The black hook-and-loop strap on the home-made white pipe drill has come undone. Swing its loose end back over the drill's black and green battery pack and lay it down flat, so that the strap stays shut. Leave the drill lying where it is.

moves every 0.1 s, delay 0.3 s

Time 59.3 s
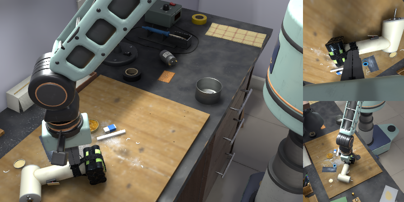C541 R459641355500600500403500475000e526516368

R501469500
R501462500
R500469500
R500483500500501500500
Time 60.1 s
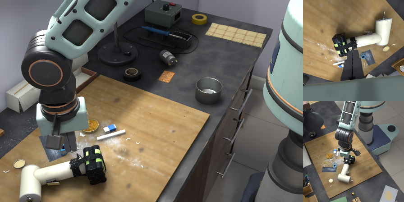C541 R458630355500600500403500475000e528507368

hold
R501490500500500500540
R502479501500500500540
R506464502500500500540
R512456504500500500540
R518454506500500500540
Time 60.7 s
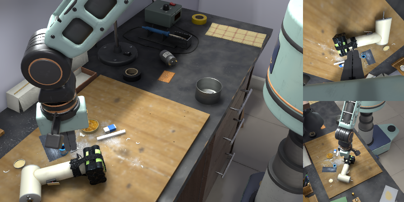C541 R459629355500600500403500476000e528506368

R522457508500500500534
R521466508
R517476507
R511487504
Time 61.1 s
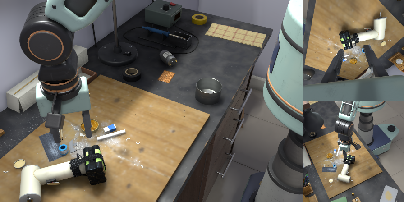C541 R462616356500600500403500476059e532495369

R506494502
hold
R501499500
hold
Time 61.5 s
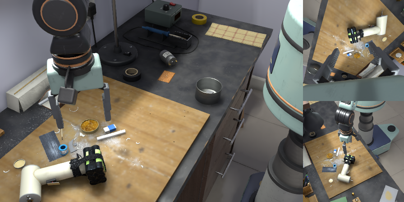C541 R467607359500600500403500476080e537484370

hold
hold
hold
hold
